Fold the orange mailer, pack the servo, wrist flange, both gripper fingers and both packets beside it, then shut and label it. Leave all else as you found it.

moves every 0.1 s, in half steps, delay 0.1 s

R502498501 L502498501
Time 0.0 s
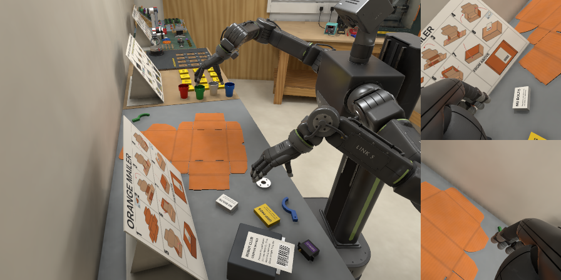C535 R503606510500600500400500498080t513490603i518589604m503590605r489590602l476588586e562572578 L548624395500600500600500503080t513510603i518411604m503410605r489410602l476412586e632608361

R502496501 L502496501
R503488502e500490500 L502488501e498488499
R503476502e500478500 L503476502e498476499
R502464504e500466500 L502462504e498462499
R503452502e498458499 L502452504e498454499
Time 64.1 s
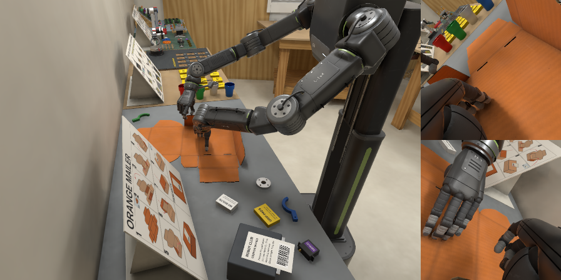C535 R480648511496599489467489406027t514513590i513568592m506537562r492534555l482533550e550586570 L498660485498600501514501401080t513510603i518411604m504409605r489410602l476412586e559594425

R502536454t499498500
R501544463 Lm501504502
R501548472
R501548487
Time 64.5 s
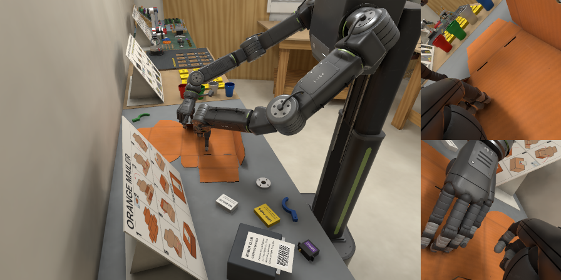C535 R480654503496599489467488406029t513511590i513568592m506537562r492534555l482533550e549588561 L498660485498600500514501401080t513510603i518411604m504410605r489410602l476412586e559594425

R501542498
R500528504
Lm501505503
hold
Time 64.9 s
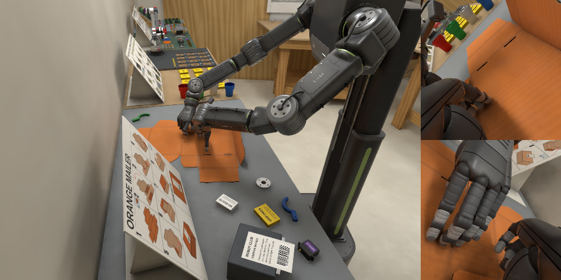C535 R480661502496599489467488407029t513511590i513568592m506537562r492534555l482533550e549589553 L498660485498600500514501401080t513510603i518411604m503410604r489410602l476412586e559594425

hold
hold
R501498503
R500476504 Lm502505504
R500452512 L505518499
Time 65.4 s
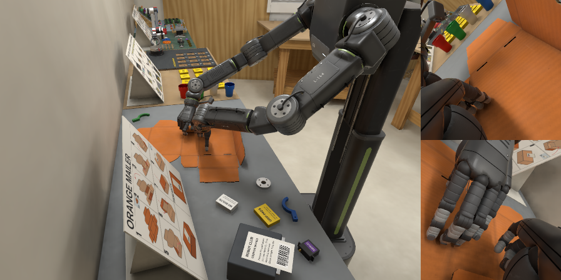C535 R480661502496599489466488407029t513511590i513568592m506537562r492534555l482533550e549589553 L498660485498600500514501401080t513510603i518411604m503410605r489410602l476412586e559594425

R501440526e497484573 L507498500
R500442542 L511478505m501506503e488482488
R501446552 L530468523493500496500m502506502
R502444555t500501500 L552466538501498498500m501503500
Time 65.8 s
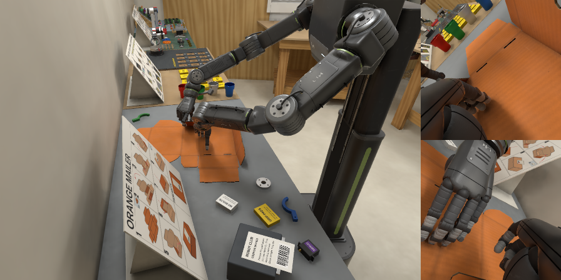C535 R479651507496599489466488407029t513511591i513568592m506537562r492534555l482533550e549587564 L499658485499600498514498401080t513510603i518411604m504413608r489410602l476412586e559594423

R504434547 L562488545506498501500m499497498
R509430543 L555514540506498501500m499496497
R529450555 L536532526503500499500m499496498
R552474576 L517534515497500498500
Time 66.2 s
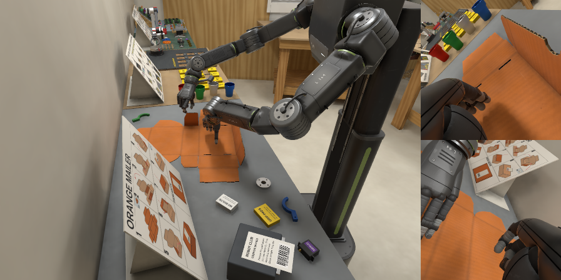C535 R480640516495599489466488407028t513511591i513568592m506537562r492534555l482533550e551583576 L508657493499600500515501401080t513511603i518411604m504412606r489410602l476412586e561595420

R571492590 L506530506492500498500
R580496596 L503524502491500499500
R580498596e569486594 L504524498
R578500594e572480586
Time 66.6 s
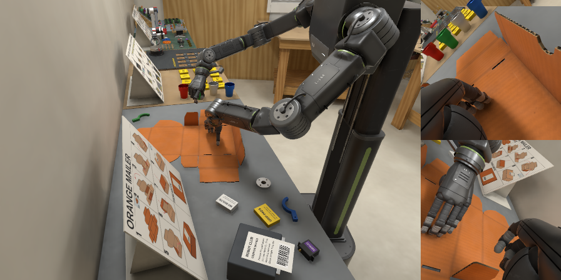C535 R492637531495599489466488407028t513512591i513568592m506537562r492534555l482533550e560582594 L509660494499600499515499401080t513511603i518411604m503411604r489410602l476412586e562596422

R576502595e573476580 Lm500499502
R574504594e576472572
R570514592 Lm499499503
R564530583 L503522499490500497500
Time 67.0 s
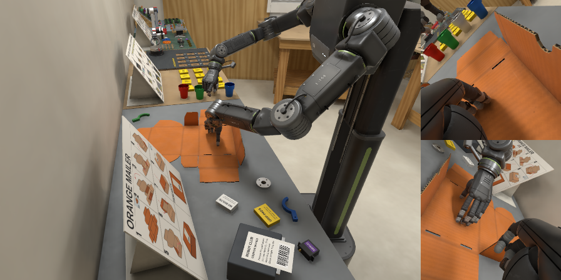C535 R506637548495599489466488407028t513512591i513568592m506537562r492534555l482533550e574578609 L509660494499600500515500401080t513511603i518411604m504411603r489410602l476412586e562596422

R546558559 Lm499498503
R527580533 Lm499498503
R509596512 Lm499497503
R502596504
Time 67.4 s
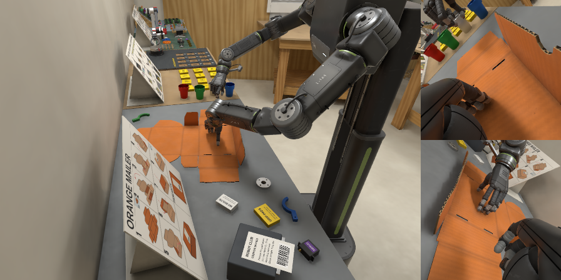C535 R514647558496599489467488407028t513512591i513568592m506537562r492534555l482533550e582577614 L509660494498600500515500401080t513510603i518411604m503412604r489410602l476412586e562596423

R500568500 Lm499496503
hold
R499508502 Lm499495503
hold
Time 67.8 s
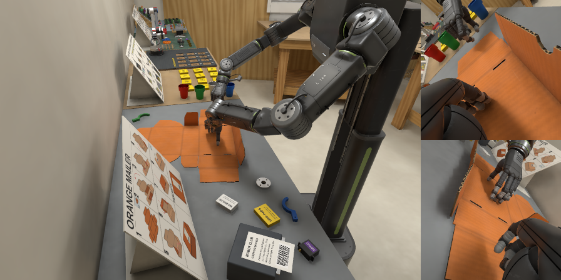C535 R514658558496599489467488406028t513512591i513568592m506537562r492534555l482533550e582584609 L509660494498600500515501401080t513510603i518411604m504412606r489410602l476412586e562596422

Lm499494501
R497502501 Lm498494501
hold
R497510501 Lm498494500
R497522498 L503526499m498493500
R498530496
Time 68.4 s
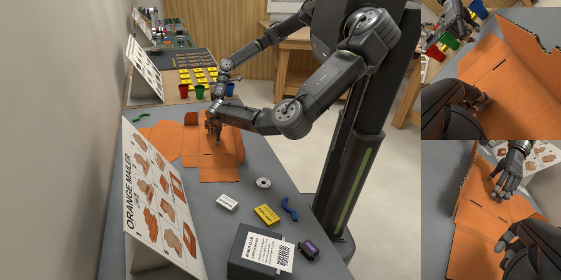C535 R514658558496599489467488406028t513512591i513568592m506537562r492534555l482533550e582584609 L509660494498600501515501401080t513510603i518411604m504412606r489410602l476412586e562596422

R499530495 Lm498493500
R499522495
R500512488
R498506487
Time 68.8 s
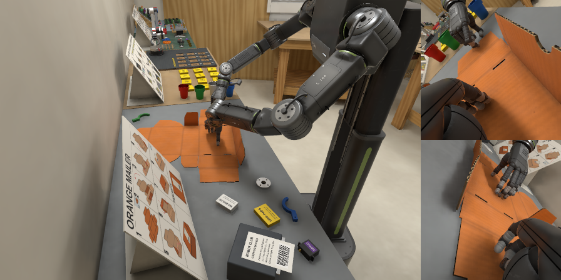C535 R514663557496599489467488407028t513512591i513568592m506537562r492534555l482533550e581587607 L509660494498600500515501401080t513510603i518411604m504411605r489410602l476412586e562596422

R498502487t500499500e494496499
R499500490 Lm498493500
Rt501501500
R499496495 Lm498492500
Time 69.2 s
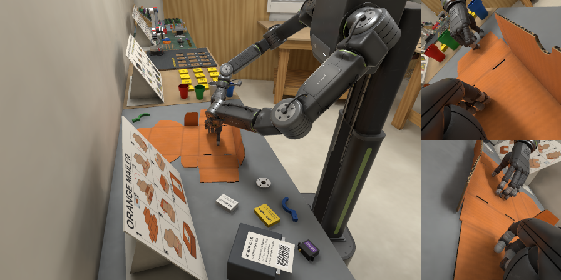C535 R514663555496599489467488406030t511509591i513568592m506537562r492534555l482533550e581587606 L509660494498600500515500401080t513510603i518411604m503412605r489410602l476412586e562596422

R499492495t503502500
R499486495t503503499 Lm498491500
R499482495
R498476492t503504498
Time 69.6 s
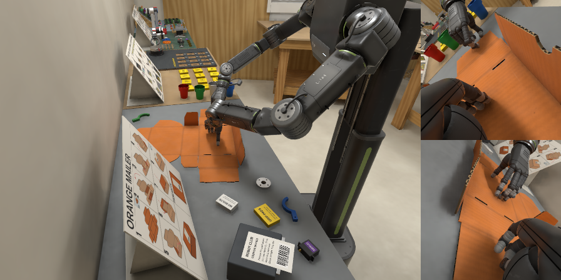C535 R514662555496599489467488406031t511509592i513568592m506537562r492534555l482533550e581586607 L509660494498600500515500401080t513510603i518411604m503412605r489410602l476412586e562596422

R499470490
R499462486t503505498 Lm498490501
R501456479t503505498
R501454472
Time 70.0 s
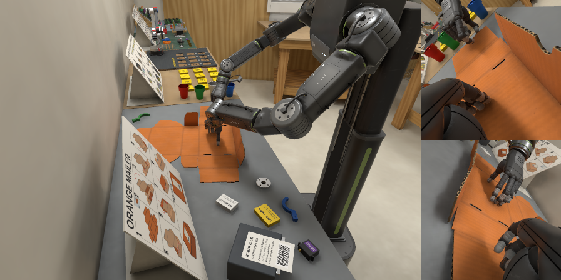C535 R514657554496599489467488406030t512510591i513568592m506537562r492534555l482533550e581584609 L509660494498600500515500401080t513510603i518411604m503412605r489410602l476412586e562596422

R499456464t503503498 Lm498489500
R499462455 Lm498489499
R501470449 Lm498489499
R501478444 Lm498489499
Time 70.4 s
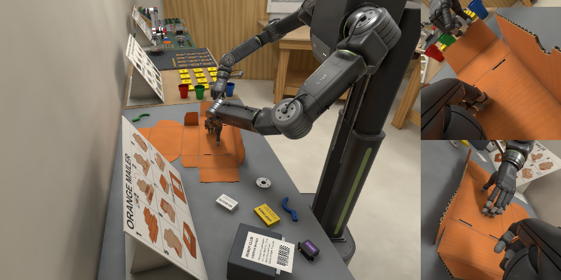C535 R515649549496599489467489406026t514513590i513568592m506537562r492534555l482533550e580580611 L509660494498600500515500401080t513510603i518411604m503411606r489410602l476412586e562596422

R502488443t501500499
R502494443t501499500e479506485
R502502443t500498500e478508482
R501508444t500497500 Lm498490499
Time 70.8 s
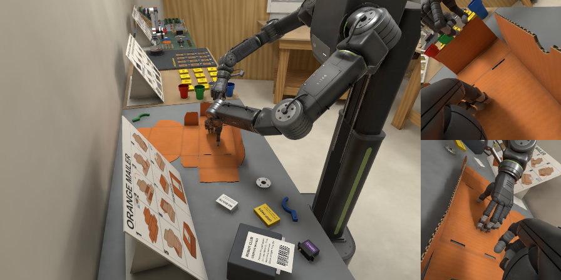C535 R515645539496599489467489406025t514514589i513568592m506537562r492534555l482533550e577581609 L509660494498600500515500401080t513510603i518411604m503410605r489410602l476412586e562596422

R501516444t500497500
R500510465t500497500
R499492502
R499468525t500498500
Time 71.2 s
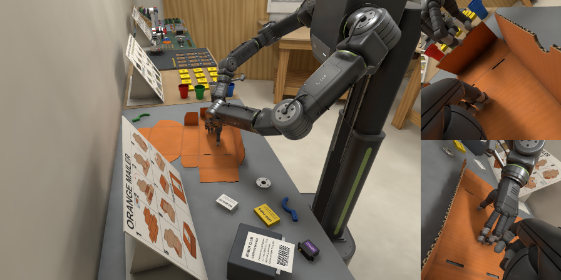C535 R515647530496599489467489406028t513512590i513568592m506537562r492534555l482533550e574583605 L509660494498600500515501401080t513510603i518411604m504410605r489410602l476412586e562596422

R498448527
R507448519497508501500 Lm497491499
R527468514497522501500t499500500
R544488513496534502500
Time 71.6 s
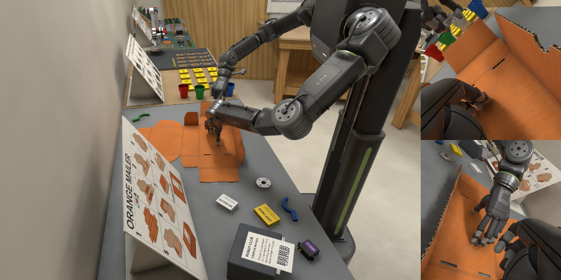C535 R516639533495599489465488407029t513510591i513568592m506537562r492534555l482533550e575579609 L509660494498600500515501401080t513510603i518411604m504410605r489410602l476412586e562596422

R554498512496540502500
R555500510495540504500 Lm497491500
R555500510493540503500
R555500510495542501500
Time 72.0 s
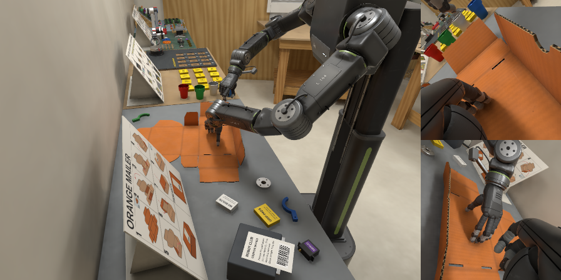C535 R524637535491599489445486417029t513511591i513568592m506537562r492534555l482533550e585577615 L509660494498600500515500401080t513510603i518411604m503410605r489410602l476412586e562596422

R554500512495542501500
R553500513496542502500
R551502512497542505500
R548514510497540505500
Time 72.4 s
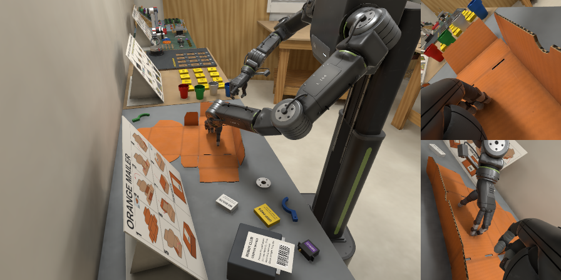C535 R535637536487598489427482435029t513511591i513568592m506537562r492534555l482533550e597579618 L509660494498600500515500401080t513510603i518411604m503410605r489410602l476412586e562596422

R543536510496536502500e558532489
R530544509497526501500e543530487
R516532505499514502500e525520490
Lm498491501
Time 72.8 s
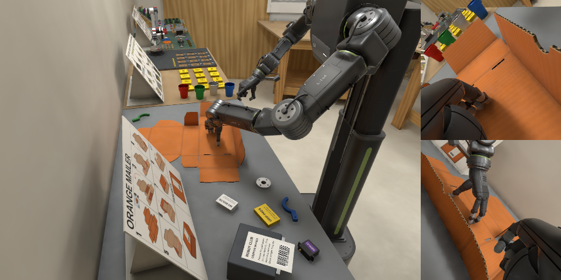C535 R543641538482598490414479453029t513511591i513568592m506537562r492534555l482533550e608584616 L509660494498600500515500401080t513510603i518411604m503410605r489410602l476412586e562596422

R499504502500502500500
R496502502 Lm499491500
hold
Rt501500501i500501501m500500501
Rt501497506i500505507m499500510r500500503l500500501
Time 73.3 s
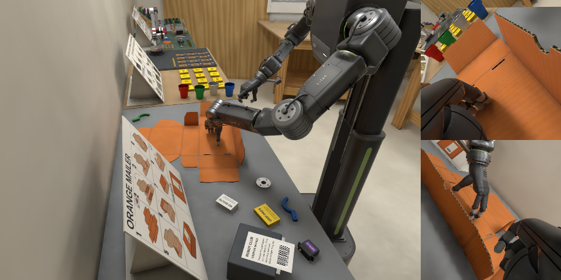C535 R544643538481598490413479455029t513511591i513568592m506537562r492534555l482533550e609585616 L509660494498600500515501401080t513510603i518411604m503410606r489410602l476412586e562596422

Rt502490511i502513512m498510527r499501521l501498512
Rt499483511i503516510m498535539r498522543l499508532
Rt500483506i504512505m499546531r498547542l494535538
Rt499490502m500537514r499549523l493552523
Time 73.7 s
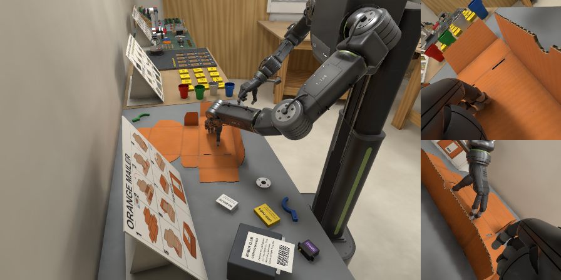C535 R544643538481598490413479455052t514500602i514582603m504547592r491536580l483531566e609585616 L509660494498600500515501401080t513510603i518411604m503410605r489410602l476412586e562596422

Ri502503500m500522502r500534503l496542505
Rt499499500m500511499r500516498l499521495
Rl500509495 Lm498492499
R498510503t500503501i500494501m500497500r500497500l500497502
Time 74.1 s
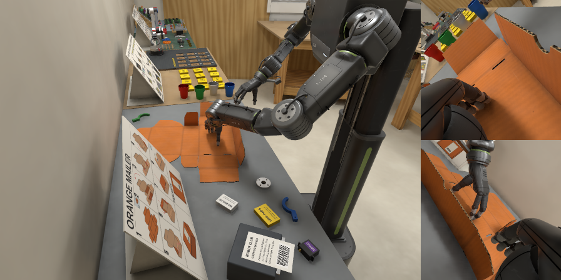C535 R544643538481598490413479455080t513490603i518589604m503588606r490587603l476582589e609585616 L509660494498600500515501401080t513510603i518411604m503410605r489410602l476412586e562596422

R496544502t500508501i500489501m500489500r500489500l500495502
R491570504t500511501i500487501m500488500r500489500l500496502 Lm498492500
R472562511t500510500i500497500m500494500r500495500
R451530515500504500500t500510501i500496500r500495500l500498501
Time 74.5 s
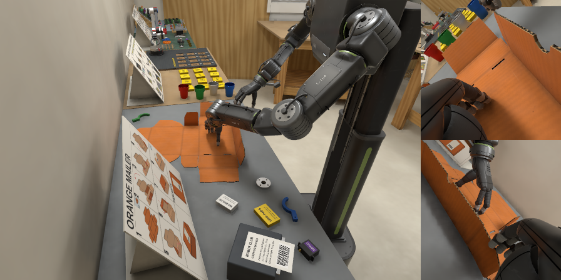C535 R543649538481598490413479455068t513498605i518578606m503579605r490579602l477579590e610588614 L509660494498600500515500401080t513510603i518411604m503410604r489410602l476412586e562596422

R434504504500510500500t501523499i500488500m500495500l500497501 Lm499492501
R431490486500516500500t502534494i500480499m500490499
R436486466500520500500t502531492i500482498m500489499 Lm499492501
R449488450500520500500t499483500i500508499m500503500
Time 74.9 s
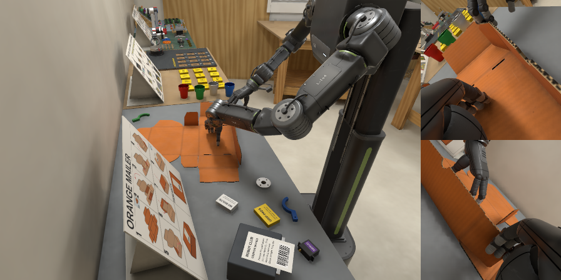C535 R534652539481598491411479459033t513522604i518565606m504571605r490575602l477576591e606593610 L509660494498600500515500401080t513510603i518411604m503410605r489410602l476412586e562596422

R465492439500518500500i500515501m500509501
R481496432500512500500t499484503i500504501m500500501r500490500l500492501e477552437
R499498429500508500500t500494500i501505500m500499500r500496500l500498500e484544441
R510502434t500498500i501504500l500499500e493536449
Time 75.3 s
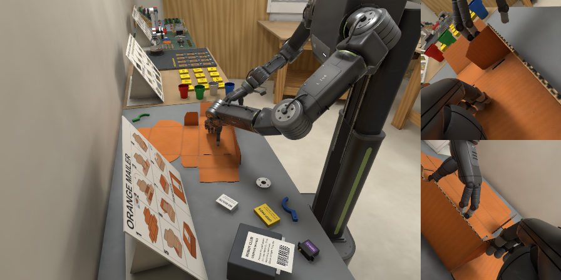C535 R527650529480598493407479470046t513510604i517567606m503572605r490572603l477574592e601603599 L509660494498600500515500401080t513510603i518411604m503411605r489410602l476412586e562596422

R514504450i501507500
R510504469t500501500i501501500m500498500r500499500l500497500
R505504480 Lm498492500
R503502483t500504500i500502500m500497500r500497500
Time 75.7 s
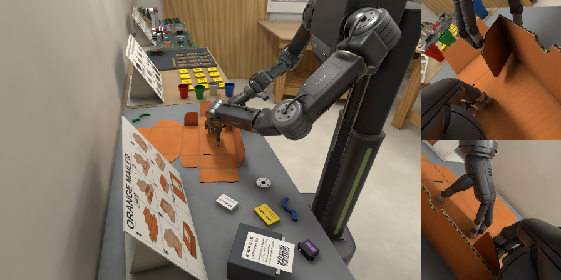C535 R529650519480598494407479471049t513509604i518572606m503570605r490570602l477572592e600608592 L509660494498600500515501401080t513510603i518411604m504410605r489410602l476412586e562596422

R503504483t500504500i500499500m500499500r500495500l500496500
R505504484t501513499i500493500m500497500
R503504488t502522496i500486499m500495499
R501502491t501521495m500495499
